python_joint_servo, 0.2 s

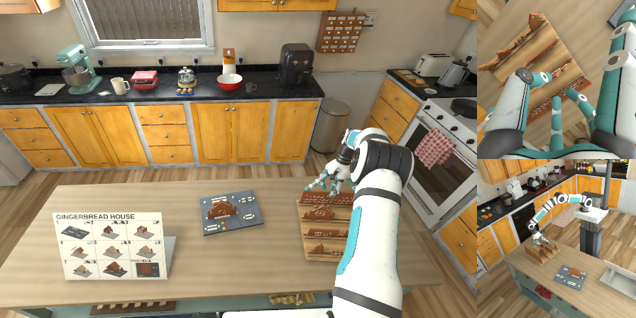R joints 23 60 63 4 71 -19, 643 -232 1102, -19 16 -97, 97 -8 -21, 37, tips 0 -27 147, 112 -36 130, 15 21 147, -15 21 147, -113 -37 129. Torso joints 925. Base. Camera 27 182 1877, 73 -2 -68, -3 -100 0
arm.servo_j([0.408, 1.047, 1.099, 0.075, 1.239, -0.340])
arm.gripper.move(0.037)
arm.move_thumb(0.000, -0.027, 0.147)
arm.move_index(0.112, -0.036, 0.130)
arm.move_middle(0.015, 0.021, 0.147)
arm.move_ring(-0.015, 0.021, 0.147)
arm.move_little(-0.113, -0.037, 0.129)
torso.move(0.925)
base.move(0.000, 0.000, 0.000)

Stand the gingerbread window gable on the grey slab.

arm.servo_j([0.407, 1.040, 1.100, 0.075, 1.245, -0.338])
arm.move_thumb(0.000, -0.026, 0.146)
arm.move_index(0.113, -0.037, 0.129)
arm.move_ring(-0.015, 0.022, 0.147)
arm.move_little(-0.113, -0.037, 0.130)
torso.move(0.911)
